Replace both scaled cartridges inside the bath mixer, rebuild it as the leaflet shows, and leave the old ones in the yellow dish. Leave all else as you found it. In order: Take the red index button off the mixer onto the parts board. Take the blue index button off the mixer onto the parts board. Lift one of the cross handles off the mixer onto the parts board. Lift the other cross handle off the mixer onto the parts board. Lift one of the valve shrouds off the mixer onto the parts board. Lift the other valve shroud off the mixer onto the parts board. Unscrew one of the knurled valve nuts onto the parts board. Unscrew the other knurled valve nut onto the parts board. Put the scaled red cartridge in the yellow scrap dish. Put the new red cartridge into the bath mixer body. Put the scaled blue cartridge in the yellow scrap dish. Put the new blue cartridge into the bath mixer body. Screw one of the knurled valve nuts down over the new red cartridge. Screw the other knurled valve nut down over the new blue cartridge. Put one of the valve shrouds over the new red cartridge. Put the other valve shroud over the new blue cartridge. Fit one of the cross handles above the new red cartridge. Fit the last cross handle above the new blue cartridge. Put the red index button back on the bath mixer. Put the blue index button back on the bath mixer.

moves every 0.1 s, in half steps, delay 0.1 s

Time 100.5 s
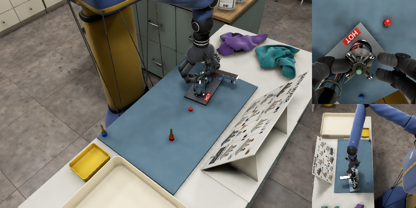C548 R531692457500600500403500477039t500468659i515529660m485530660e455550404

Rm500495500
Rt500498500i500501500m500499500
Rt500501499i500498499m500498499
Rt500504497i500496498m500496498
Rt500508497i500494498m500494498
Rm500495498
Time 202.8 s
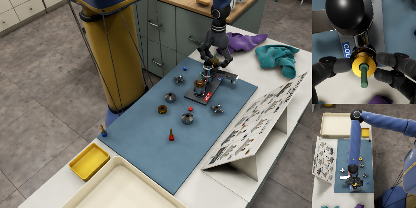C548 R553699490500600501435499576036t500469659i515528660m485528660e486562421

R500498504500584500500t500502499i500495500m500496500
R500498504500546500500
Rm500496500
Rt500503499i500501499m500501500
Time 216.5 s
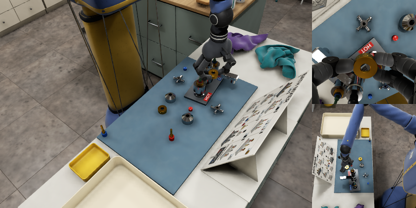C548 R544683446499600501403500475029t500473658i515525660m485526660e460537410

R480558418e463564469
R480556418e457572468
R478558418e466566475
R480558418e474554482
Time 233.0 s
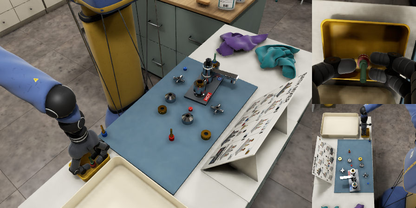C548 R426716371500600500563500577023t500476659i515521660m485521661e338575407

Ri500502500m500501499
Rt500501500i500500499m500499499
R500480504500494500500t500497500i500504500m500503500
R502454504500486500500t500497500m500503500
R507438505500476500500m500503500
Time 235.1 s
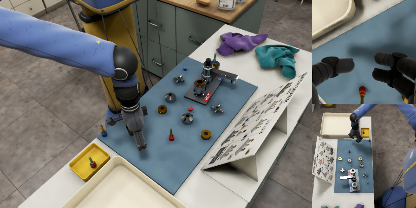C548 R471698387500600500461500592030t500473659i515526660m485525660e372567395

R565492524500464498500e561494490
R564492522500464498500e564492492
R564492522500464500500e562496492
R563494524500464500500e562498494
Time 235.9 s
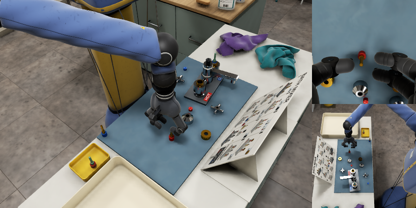C548 R498696396500600500419500559030t500473659i515526660m485525660e400563392

R511496507
R502496504500498498500
hold
hold
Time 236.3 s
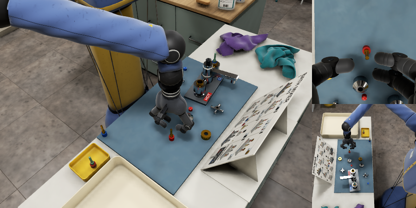C548 R502696397500600500415500552030t500473659i515526660m485525660e403563392

R499516506
R493544513
R493564513
R497568506
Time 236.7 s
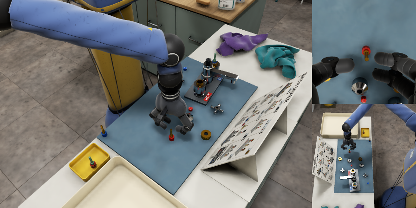C548 R501701398500600501415500552030t500473659i515526660m485525660e403566392

R498558502
R498542502e514524499
R500522504
R500504504498502500500
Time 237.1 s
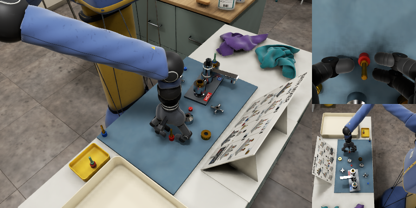C548 R501714399500600501415500552030t500473659i515526660m485525660e406573392

hold
hold
Rt500503500i500499500m500499500
Rt500507500i500495500m500495500
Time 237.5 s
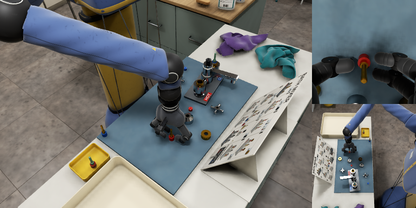C548 R501715399500600500415500553030t500473659i515526660m485525660e407573392

hold
Ri500495500m500495500
Rt500502500i500495500m500495500
Rt500502500i500495500m500495500
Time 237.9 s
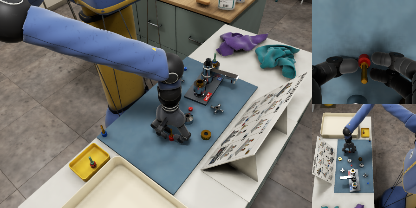C548 R501715399500600500415500553018t500479659i515521660m485520660e407573392

Rt500503500i500495500m500495500
Rt500503500i500495500m500495500
Rt500500499i500495500m500495500
Rt500498500i500499500m500495500
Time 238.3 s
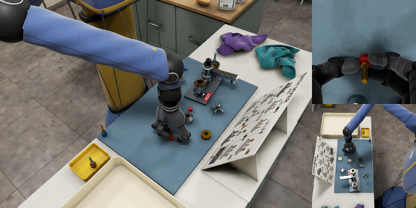C548 R501715399500600500415500553011t500482659i515515660m485514660e407573392

Rm500495500
Rt500502499i500499499m500500499
R500498502t500505498i500497499m500500499
Rt500504499m500500499
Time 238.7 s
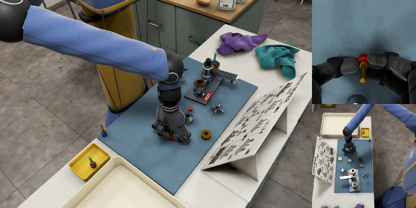C548 R501715399500600500415500553010t500481659i515514660m485511660e407573392

Rt500504499m500498499
Ri500495498
R505484514t500504498
R515462529
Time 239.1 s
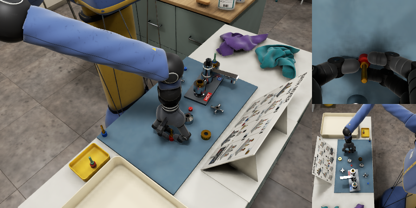C548 R501715399500600500415500553009t500481659i515515661m485511660e407573392

R527446548
R538442567i500495497
R546442580t500505498m500497499e542476502
R548444584i500494497e549474503
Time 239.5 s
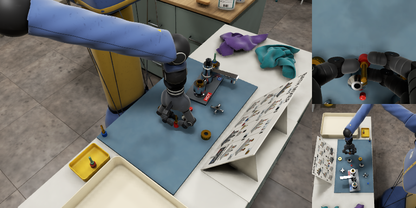C548 R507704410501600500415501553009t500481659i515515661m485511660e410569392

R548446584t500506497m500497498e553476505
R548444582e555478507
R548444584e557476509
R548446584e563478512
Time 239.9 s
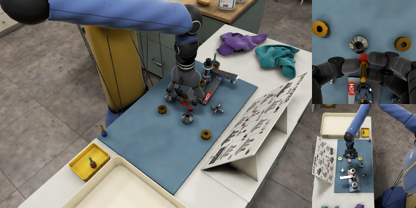C548 R517692428500600500415501553009t500482659i515515661m485511660e422563394

R550444584e561476512
R548444584t500505497m500498499e562478514
R546448580502498500500t500504498i500495497m500499500e566460522
R541454570e563436526
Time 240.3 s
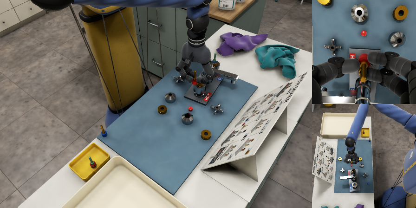C548 R527681447500600500415500553009t500482659i515515661m485511660e436557397

R532462557e550452523
R522470544t500505497i500494497m500498499e534480515
R512482525
R505492510
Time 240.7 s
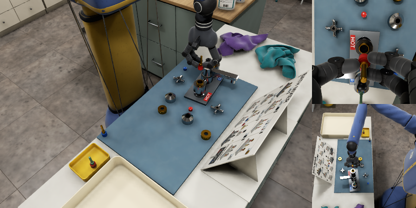C548 R533674458500600500415500552009t500482659i515515661m485511660e448547402

Ri500494496
hold
hold
hold
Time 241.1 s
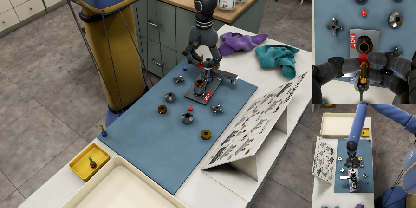C548 R533673458500600500415500552009t500482659i515515661m485511660e449547403

hold
R500498504
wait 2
R500502502
R500526502
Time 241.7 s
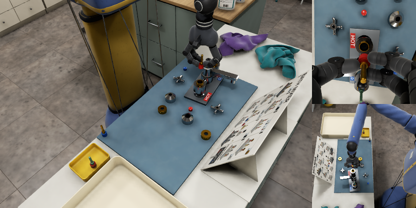C548 R533674458500600500415500552009t500482659i515515661m485511660e449547403

R500550504
R500562504
R500562502498502500500i500493496
R500548502e506532497
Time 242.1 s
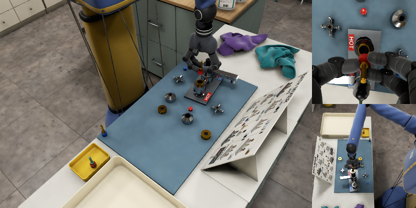C548 R533683458500600501415500552009t500482659i515515661m485511660e451554402

R498530504e504518500
R498512504
hold
hold
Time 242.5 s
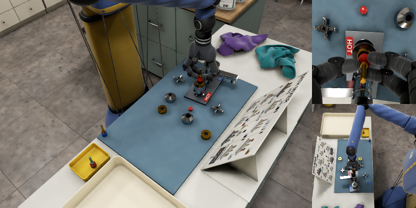C548 R533691458500600500415500553009t500482659i515515661m485511660e453558402

hold
R500500502
R500506502
R500508504
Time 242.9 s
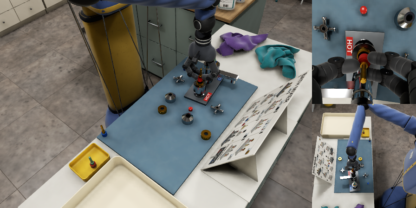C548 R533692458500600500415500553009t500482659i515515661m485511660e453559402

R500506504
R500502502
R500502502
R500504504
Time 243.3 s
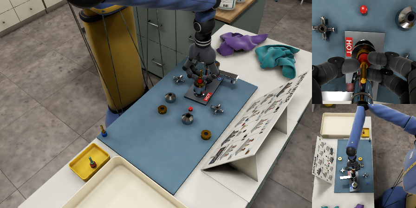C548 R533693458500600500415500553009t500482659i515515661m485511660e453560402

R500504504
R500502502
R500504502t500506496m500499500
R500506504
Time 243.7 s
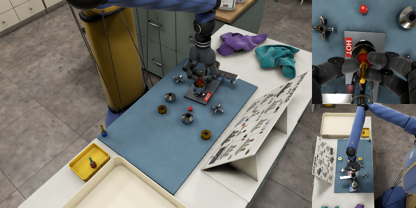C548 R533695458500600500415500553009t500481659i515515660m485511660e453561402

R500506504
R500506502
R500506502
R498504504
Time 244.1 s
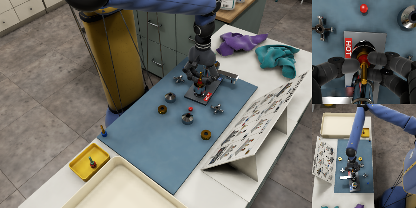C548 R533697458500600500415500553009t500482659i515515660m485511660e454562402

R498504504
R500504504
R500498502
hold
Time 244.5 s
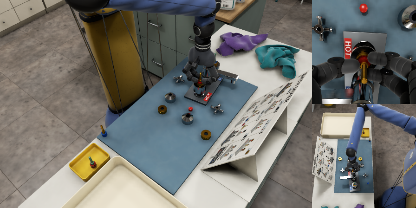C548 R533697458500600500415500553009t500482658i515515660m485511660e454563402

R500498504
hold
hold
hold
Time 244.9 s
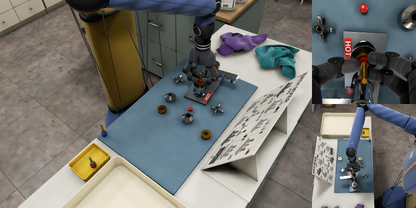C548 R533697458500600500415500553009t500482658i515515660m485511660e454563402

Rt500505498i500494497
Rt500502499i500497499m500499500
Rt500499500i500501500m500501500
Rt500498500i500502500m500502500
Rt500496500i500504500m500504500
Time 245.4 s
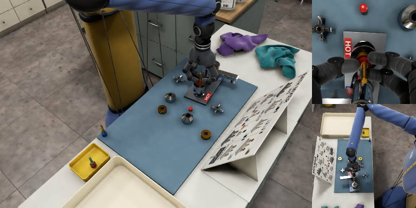C548 R533697458500600500415500553010t500481659i515515660m485511660e454563402

Rt500493500i500508500m500511500
Rt500496500i500506500
hold
hold
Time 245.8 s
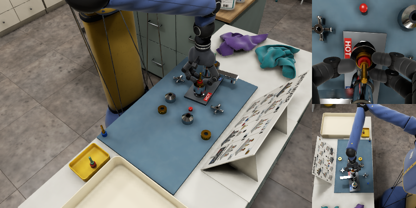C548 R533697458500600500415500553023t500476659i515522660m485521660e454563402

hold
R500496502
R500476502
R500450504
R510430517
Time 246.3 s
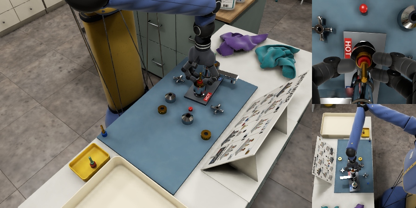C548 R533695458500600500415500553024t500476659i515522660m485523661e453562402

R519422532
R533432553e536458519
R545448570e559472529
R552470581502498502500e569486534
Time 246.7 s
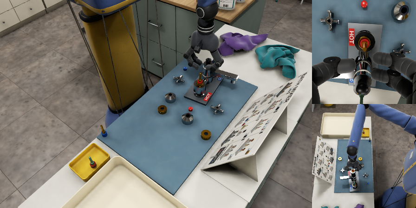C548 R537681464501600500415501553024t500476659i515522660m485523661e457553405

R554486581
R549494576
R541496568
R531498553
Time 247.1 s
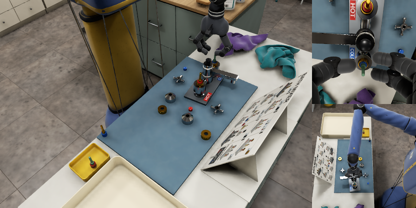C548 R548677481500600501415499552024t500476659i515522660m485523661e473551413

R524496540
R512496523
R503498510
hold
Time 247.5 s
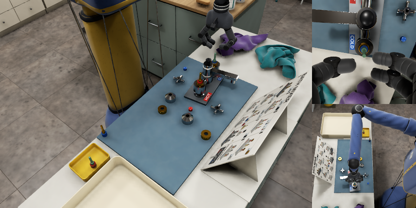C548 R553676490500600501415499552024t500476659i515522660m485523661e481552418

hold
R500520504
R500544504
R498558504
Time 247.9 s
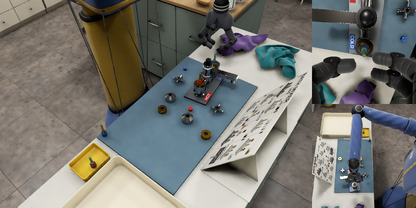C548 R553678490500600501415499552024t500476659i515522660m485523661e481553418

R500560502e508538501
R498558502498500498500
R500548504
R498534504
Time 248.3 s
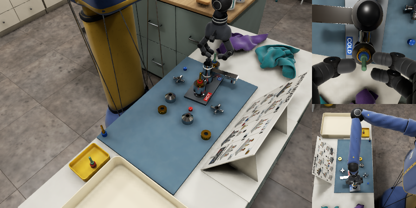C548 R553691490500600500415500552024t500476659i515522660m485523661e483562419

R500522502
hold
R500502502
Rt500505500i500495500m500495500
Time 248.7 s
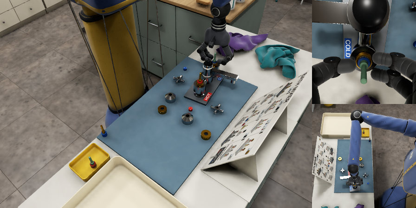C548 R553697490500600500415500552024t500476659i515522660m485523661e484566419

Rt500506500
Ri500494500m500494500
Rt500503500i500494500m500494500
Rt500498500i500494500m500494500
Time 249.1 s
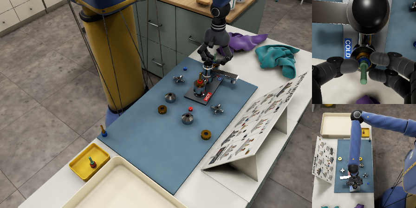C548 R553697490500600500415500552015t500481659i515518661m485518661e484566419

Ri500494500m500494500
Ri500494500m500494500
Ri500494499m500494499
Rt500502500i500499499m500499499
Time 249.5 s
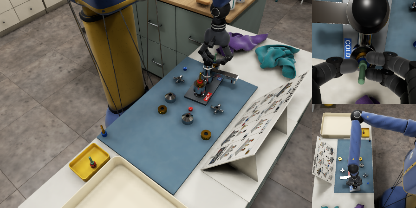C548 R552697490500600500415500552010t500479659i515512661m485512661e484566419

Rt500504499i500498498m500498498
Rt500506497i500497497m500497497
Rm500496497
hold
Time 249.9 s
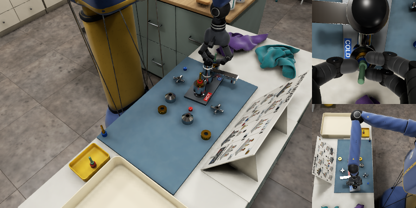C548 R553697490500600500415500552009t500480659i515512661m485512661e484566419

Rt500505498i500495497m500495497
hold
hold
R500466502500502500500
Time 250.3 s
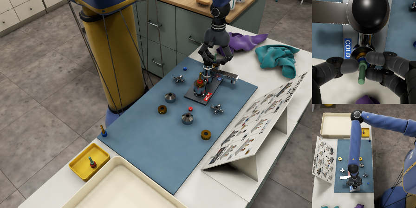C548 R553697490500600500415500552009t500480659i515512661m485512661e484566419

R498434500500506500500
R487412493500516500500
R472406485500522502500e460440482
R461404470500526502500e443438473
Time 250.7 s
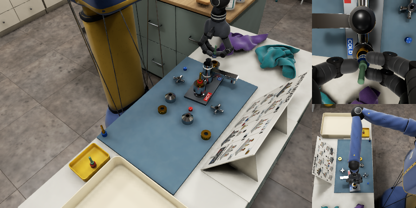C548 R551683488501600500419500559009t500480659i515512661m485512661e480559417

R450412463500528502500e431442468
R435440450500528502500e421428471
R426472441500528502500e413444468
R420498437500528502500e404486459
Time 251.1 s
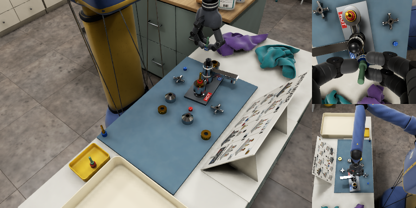C548 R538668478501600500433501574009t500480659i515512661m485512661e466544411

R416514436500528502500e399514455
R416522436500526502500e396518458
R415520434500526500500e392518464
R416520436500528500500
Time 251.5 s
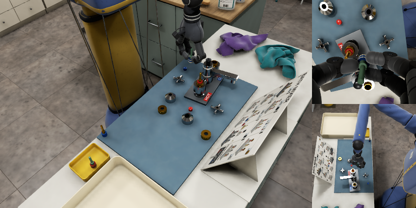C548 R521671463501600500450500586009t500480659i515512661m485512661e445543402

R416520436498528502500
R416520438498526502500
R418518435498526502500e388518482
R416520436500528500500e387516491
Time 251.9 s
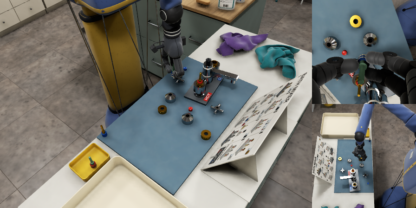C548 R502676447501600500469500595009t500480659i515512661m485512661e420548395

R416518436500528500500
R416518436498528502500
R418520435498526502500e388522503
R418520435500526500500e388526511
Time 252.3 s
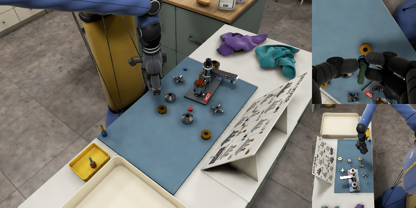C548 R484681432500600500490500599009t500480659i515512661m485512661e395552393

R418518435500528500500e385536515
R418518435498528500500
R416520436498528500500
R416520436498528502500
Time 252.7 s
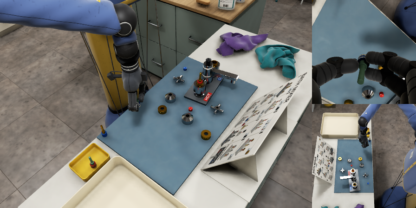C548 R464686415501600501513499599009t500480659i515512661m485512661e365560397

R416518436498526502500e410518529
R418518435498526500500e415516532
R418518435498528500500e417518532
R416518436498528500500e427520533
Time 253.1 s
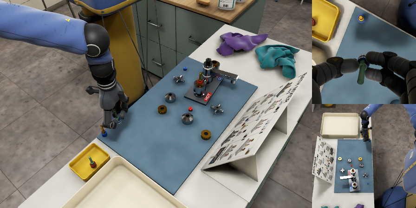C548 R448691401500600500530500595009t500480659i515512661m485512661e350562402

R416520436498526500500e429516535
R416522436498526502500e437522532
R420520437498528502500e445520529
R431528446498526500500e458516524
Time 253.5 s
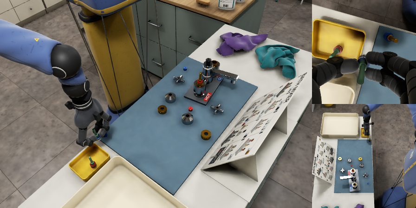C548 R430695386500600500549500587009t500480659i515512661m485512661e334566409

R442538457498522500500e471516517
R465536473498516500500e492516505
R481534488498510502500e502518498
R494518499498506500500e502514500
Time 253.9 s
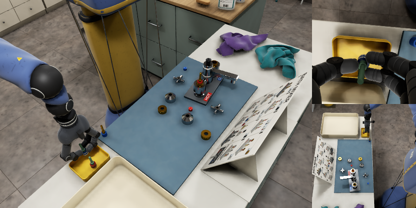C548 R419704377500600500562500579009t500480659i515512661m485512661e328570412

Re498508500
R500496504
hold
hold
